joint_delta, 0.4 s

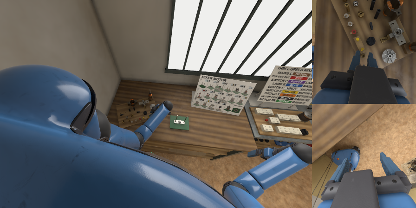R joints 31 15 99 0 -113 -31, 452 -441 202, 0 0 -100, 0 -100 0, 94. L joints -7 7 78 -31 -98 110, 444 284 71, -13 52 -84, 97 24 0, 25. Torso joints 830. Base. Head 30 58. Camera 90 34 922, 46 27 -85, 50 -87 0

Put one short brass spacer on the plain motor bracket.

L497508448496536526500 B500500500
